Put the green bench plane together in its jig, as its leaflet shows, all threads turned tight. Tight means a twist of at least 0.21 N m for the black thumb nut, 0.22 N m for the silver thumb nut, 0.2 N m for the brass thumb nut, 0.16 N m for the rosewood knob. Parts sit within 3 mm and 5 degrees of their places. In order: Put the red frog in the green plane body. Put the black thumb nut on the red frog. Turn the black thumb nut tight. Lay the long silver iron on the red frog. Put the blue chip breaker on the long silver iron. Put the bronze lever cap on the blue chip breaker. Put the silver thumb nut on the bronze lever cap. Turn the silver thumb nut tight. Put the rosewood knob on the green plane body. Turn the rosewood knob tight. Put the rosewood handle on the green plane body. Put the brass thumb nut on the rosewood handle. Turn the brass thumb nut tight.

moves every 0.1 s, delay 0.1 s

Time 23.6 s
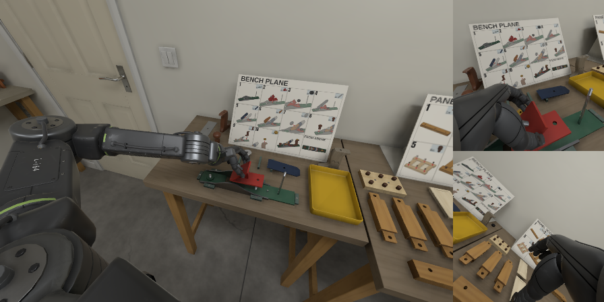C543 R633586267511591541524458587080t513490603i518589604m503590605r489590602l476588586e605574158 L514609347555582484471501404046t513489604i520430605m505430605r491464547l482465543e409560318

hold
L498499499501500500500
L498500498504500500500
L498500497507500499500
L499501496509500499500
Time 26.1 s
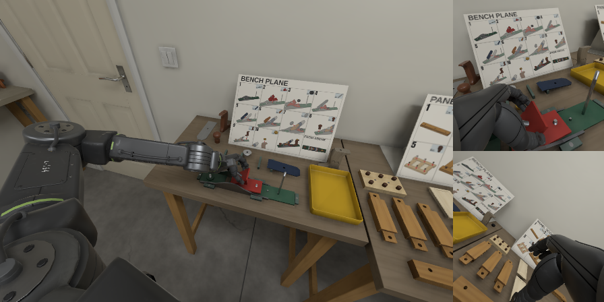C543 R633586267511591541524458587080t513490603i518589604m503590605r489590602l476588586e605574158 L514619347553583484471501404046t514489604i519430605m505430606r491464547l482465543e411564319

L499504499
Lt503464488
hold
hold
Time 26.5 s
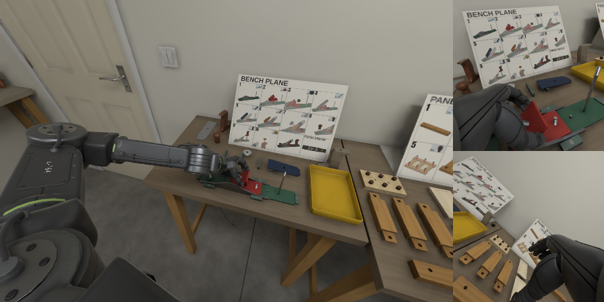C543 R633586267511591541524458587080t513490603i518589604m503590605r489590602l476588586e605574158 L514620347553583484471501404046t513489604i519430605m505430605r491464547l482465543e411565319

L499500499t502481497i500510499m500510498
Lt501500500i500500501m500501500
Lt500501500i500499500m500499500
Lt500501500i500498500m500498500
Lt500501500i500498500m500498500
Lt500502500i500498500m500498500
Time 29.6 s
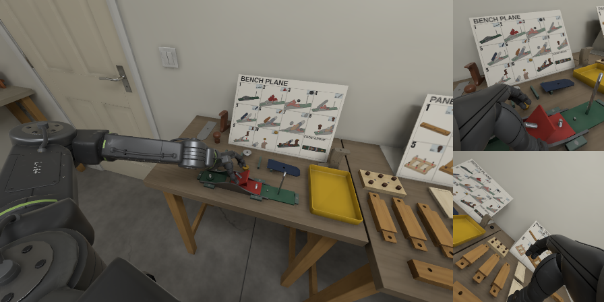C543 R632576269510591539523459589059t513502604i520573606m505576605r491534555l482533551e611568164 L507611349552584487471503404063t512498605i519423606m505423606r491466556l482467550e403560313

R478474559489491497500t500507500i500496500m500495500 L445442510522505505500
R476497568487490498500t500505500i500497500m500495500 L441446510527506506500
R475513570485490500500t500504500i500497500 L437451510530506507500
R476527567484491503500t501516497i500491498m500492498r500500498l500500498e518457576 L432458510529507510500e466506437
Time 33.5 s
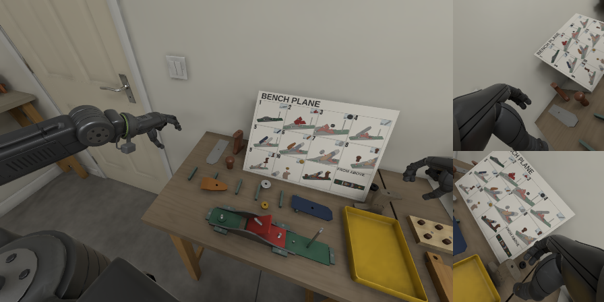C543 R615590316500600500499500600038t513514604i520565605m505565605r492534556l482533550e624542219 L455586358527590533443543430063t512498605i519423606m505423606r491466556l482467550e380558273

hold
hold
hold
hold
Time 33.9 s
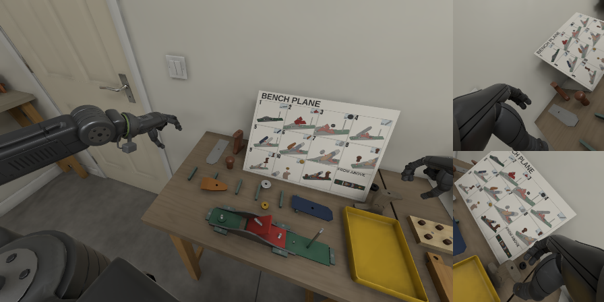C543 R615590316500600500498500600038t513514604i520565605m505565605r492534556l482533550e624542218 L455586358527591533443542430063t512498605i519423606m505423606r491466556l482467550e380558272

hold
hold
hold
R505488505502501499500
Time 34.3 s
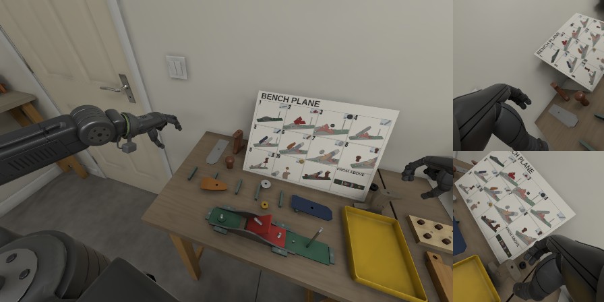C543 R615590316500600500498500600038t513514604i520565605m505565605r492534556l482533550e624542218 L455586358527591533443542430063t512498605i519423606m505423606r491466556l482467550e380558272

R512478513504503497500
R525478530512507493500
R536489545518510490500
R540509555520513490500
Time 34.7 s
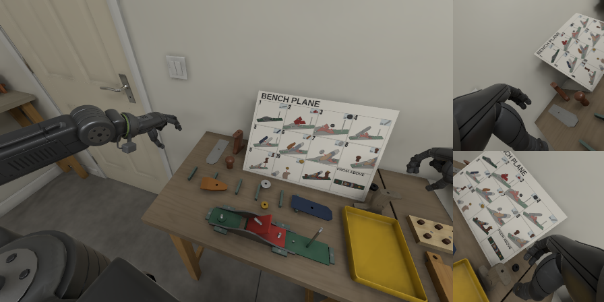C543 R620585323504600507503493600038t513514604i520565605m505565605r492534556l482533550e624541223 L455586358527591533443542430063t512498605i519423606m505423606r491466556l482467550e381558272

R538528557515515493500
R526549550502516501500e485518557
R514563541491516508500e478523564
R501568526485514512500e476524558
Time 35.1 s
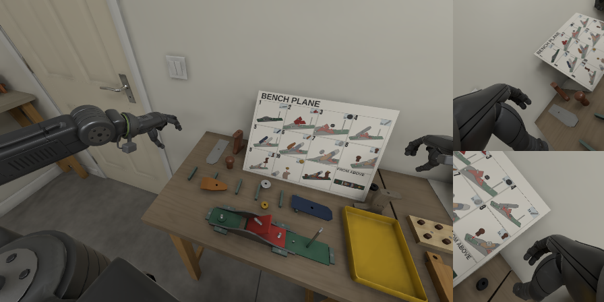C543 R632595341510598517519481596038t513514604i520565605m505565605r492534556l482533550e619546240 L455586358526591533443542430063t512498605i519423606m505423606r491466556l482467550e380558272

R494565513485512510500e479528544
R492554503490508507500e486524527
R493542499
R496526498
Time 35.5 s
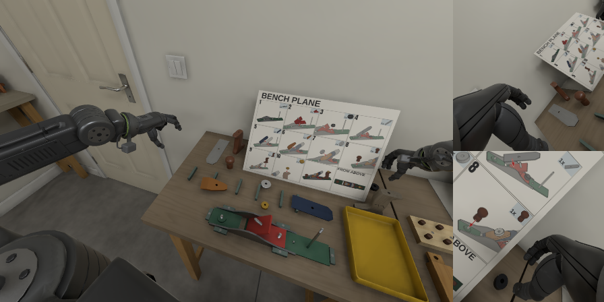C543 R630615345500600501532499595038t513514604i520565605m505565605r492534556l482533550e614554250 L455586358527591533443542430063t512498605i519423606m505423606r491466556l482467550e381558271

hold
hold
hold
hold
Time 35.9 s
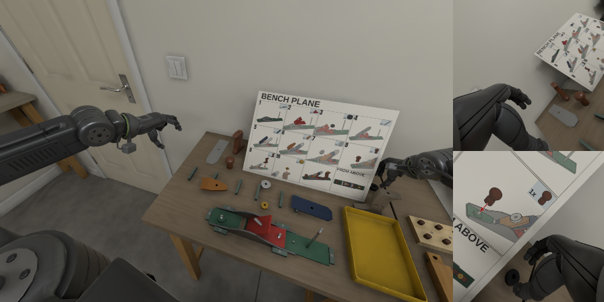C543 R629620345500600500533500594038t513514604i520565605m505565605r492534556l482533550e613556251 L455586358527591533443542430063t512498605i519423606m505423606r491466556l482467550e380558272

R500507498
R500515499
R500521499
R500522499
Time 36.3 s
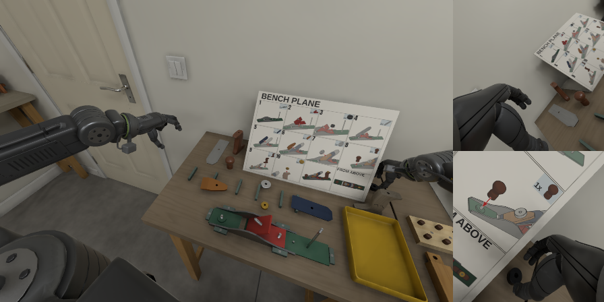C543 R629624346500600500533500594038t513514604i520565605m505565605r492534556l482533550e613558252 L455586358527591533443542430063t512498605i519423606m505423606r491466556l482467550e380558272

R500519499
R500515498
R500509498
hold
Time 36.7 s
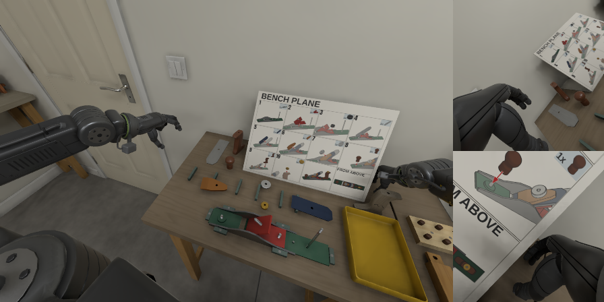C543 R629630345500600500533500594038t513514604i520565605m505565605r492534556l482533550e612561253 L455586358527591533443542430063t512498605i519423606m505423606r491466556l482467550e380558272

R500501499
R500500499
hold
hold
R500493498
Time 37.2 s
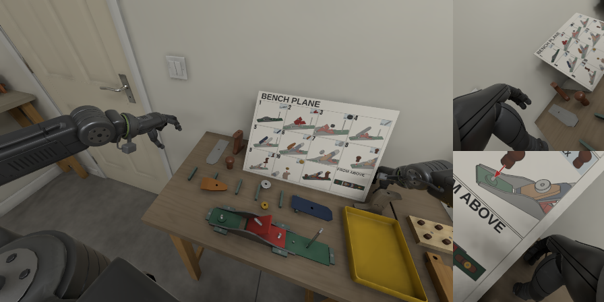C543 R629631346500600500533500594038t513514604i520565605m505565605r492534556l482533550e612562253 L455586358527591533443542430063t512498605i519423606m505423606r491466556l482467550e380558272

R500486498
R500478499
R500474499
R500475499
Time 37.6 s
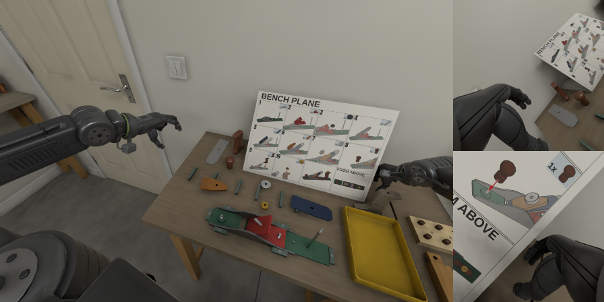C543 R629625346500600500533500594038t513514604i520565605m505565605r492534556l482533550e613559252 L455586358527591533443542430063t512498605i519423606m505423606r491466556l482467550e380558272

R500480498
R500488499
R500494499
hold
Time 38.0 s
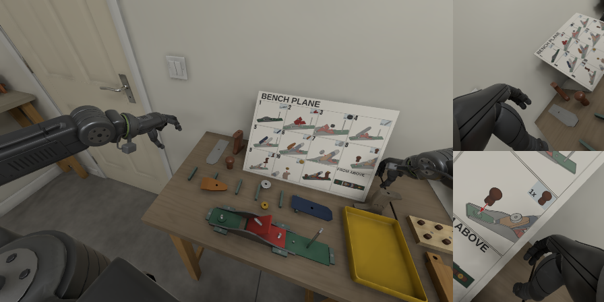C543 R630620346500600500533500594038t513514604i520565605m505565605r492534556l482533550e613556251 L455586358527591533443542430063t512498605i519423606m505423606r491466556l482467550e380558272

hold
hold
R500491499
R500482499
R500469499
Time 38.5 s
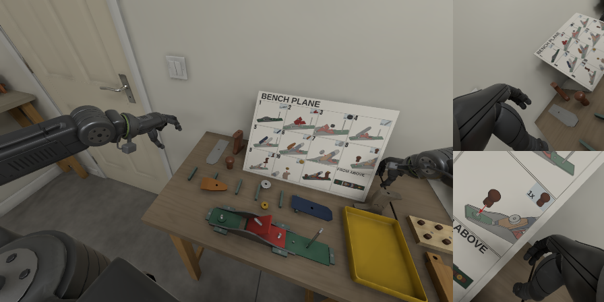C543 R630619346500600500533500594038t513514604i520565605m505565605r492534556l482533550e613555251 L455586358527591533443542430063t512498605i519423606m505423606r491466556l482467550e380558272

R500460498
R500453498
R500450498
R500449498
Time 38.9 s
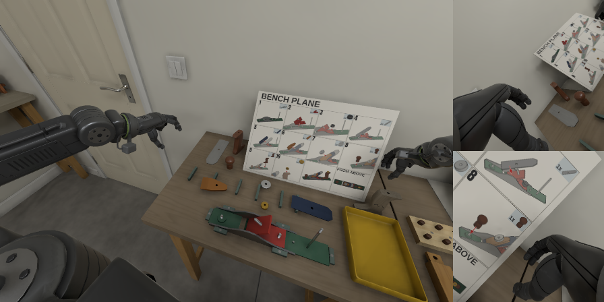C543 R630606346500600500533500594038t513514604i520565605m505565605r492534556l482533550e614549249 L455586358527591533443542430063t512498605i519423606m505423606r491466556l482467550e380558272

R500450498
R500450499
R500452499500501501500e493477502
R500461498501505504500e495483502
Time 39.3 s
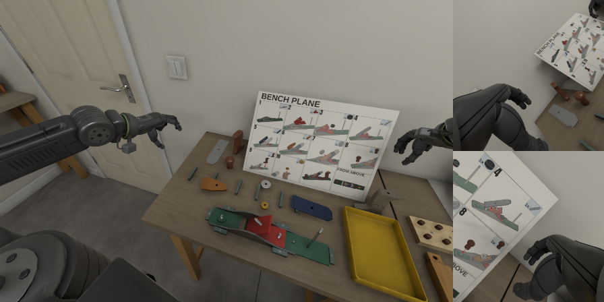C543 R630589346500600500533500594038t513514604i520565605m505565605r492534556l482533550e613542249 L455586358527591533443542430063t512498605i519423606m505423606r491466556l482467550e380558272

R500471497502511508500e496486500
R501480496504520515500
R502483495505527520500
R502485494505532524500
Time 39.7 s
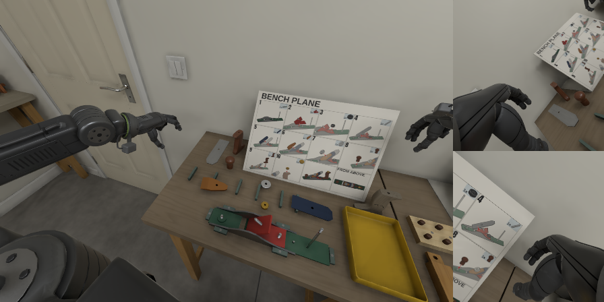C543 R629579345489599504546502589038t513514604i520565605m505565605r492534556l482533550e613538248 L455586358527591533443542430063t512498605i519423606m505423606r491466556l482467550e381558272

R502485493505533525500
R502486493504534526500
R501486492504534526500
R500487492503534526500
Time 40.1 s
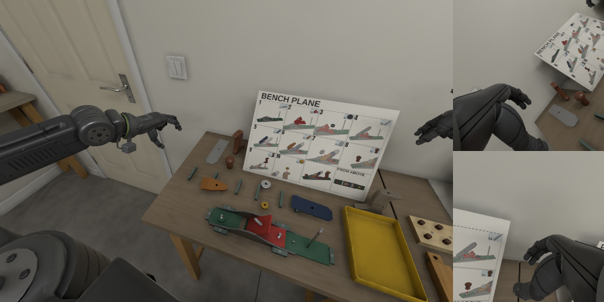C543 R629574344465592518574516565038t513514604i520565605m505565605r492534556l482533550e614536246 L455586358527591533443542430063t512498605i519423606m505423606r491466556l482467550e380558272

R500487492503534525500
R500487492502534525500
R500487492502534525500
R499487492501534526500
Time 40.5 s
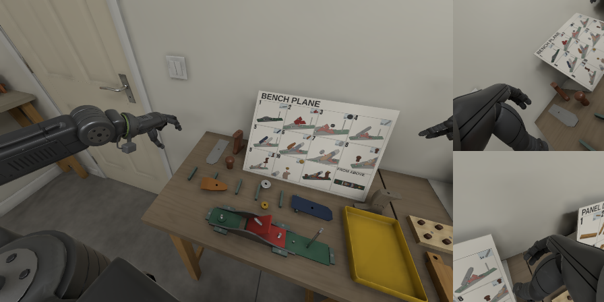C543 R629569342451578538586538533038t513514604i520565605m505565605r492534556l482533550e614535243 L455586358527591533443542430063t512498605i519423606m505423606r491466556l482467550e380558272

R499487491501534525500
R498487491500534525500
R498488491500535525500e500492495
R497488492499535525500e498491496
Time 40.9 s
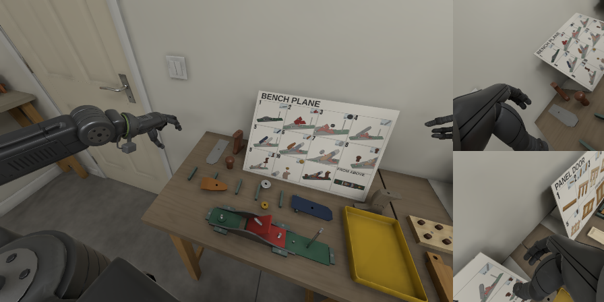C543 R628565341449563559578563500038t513514604i520565605m505565605r492534556l482533550e615533240 L455586358527591533443542430063t512498605i519423606m505423606r491466556l482467550e380558272

R497488492498535524500
R496488492498535524500
R496487492497535524500
R496488492497535524500
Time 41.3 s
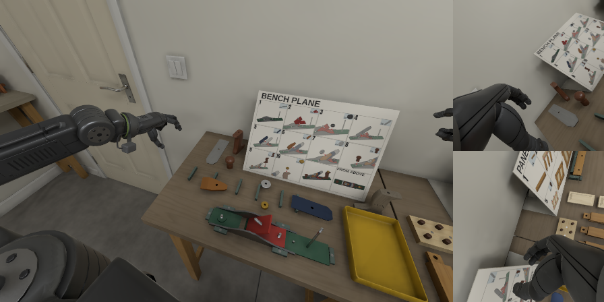C543 R628560339461551577551581472038t513514604i520565605m505565605r492534556l482533550e615530239 L455586358527591533443542430063t512498605i519423606m505423606r491466556l482467550e380558272

R496488492496535524500
R495488493496535523500
R495488493496535523500e493485502
R495488494495536522500e491484504
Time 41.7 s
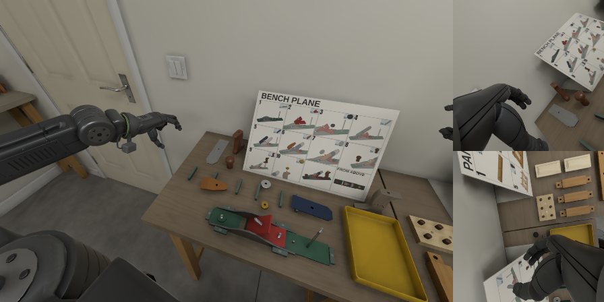C543 R627556337482547586512588455038t513514604i520565605m505565605r492534556l482533550e614527239 L455586358527591533443542430063t512498605i519423606m505423606r491466556l482467550e380558272

R496487493495536522500e491485504
R496488494494536522500e492490505
R496488494494536522500e492492506
R496489495494536522500e492493508
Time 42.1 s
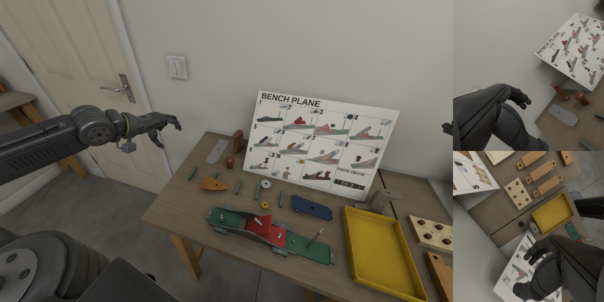C543 R626552336506551586469583453038t513514604i520565605m505565605r492534556l482533550e611522240 L455586358527591533443542430063t512498605i519423606m505423606r491466556l482467550e381558272

R496489495494536522500e492494508
R496489495493535522500e492495509
R496490495493535522500e492495510
R497491496492536522500e491496511
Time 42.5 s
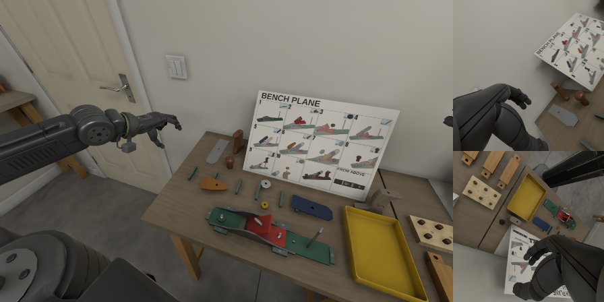C543 R625549334527563572429564471038t513514604i520565605m505565605r492534556l482533550e608520242 L455586358527591533443542430063t512498605i519423606m505423606r491466556l482467550e381558272

R497491496492536522500e491496511
R498492497492536522500e488493512
R498493497492535522500e484489513
R498494496491535522500e478485516
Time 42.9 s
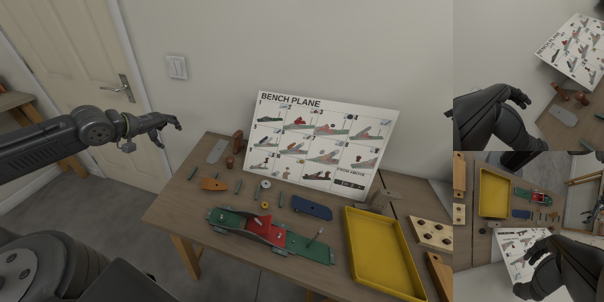C543 R625547333535576554411545496038t513514604i520565605m505565605r492534556l482533550e604518245 L455586358527591533443542430063t512498605i519423606m505423606r491466556l482467550e380558272

R498493496493529519500e479486513
R499494496496519512500e487490509
hold
hold
